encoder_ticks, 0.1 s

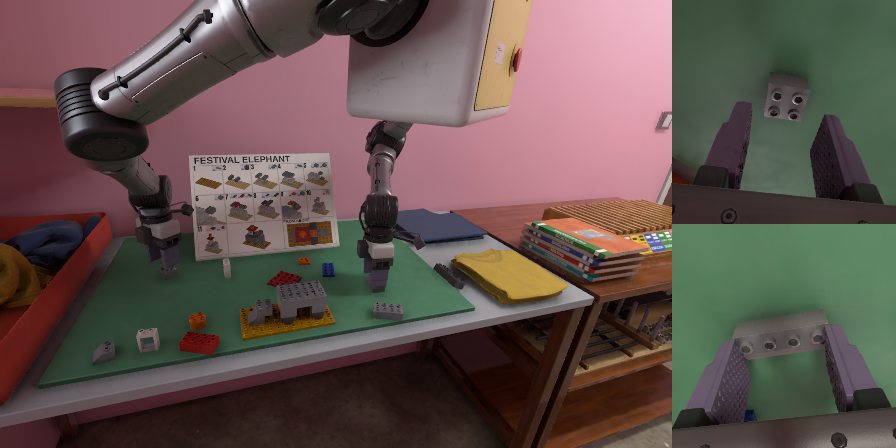R joints 43 24 -126 118 23 -75 -106, 126 -92 44, 0 0 -100, -70 71 0, 56. L joints 63 24 -105 60 79 -56 -43, 568 200 68, 0 0 -100, -100 -8 0, 46. Torso joints 520. Base. Camera -194 586 486, 51 -77 -38, -83 -56 4
2534,2326,617,3392,2308,1191,847,56,2762,2319,855,2729,2946,1411,1560,46,520,0,0,2048

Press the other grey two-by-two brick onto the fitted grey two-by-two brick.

2533,2326,617,3390,2307,1192,847,47,2741,2301,860,2687,2948,1425,1539,46,520,0,0,2048
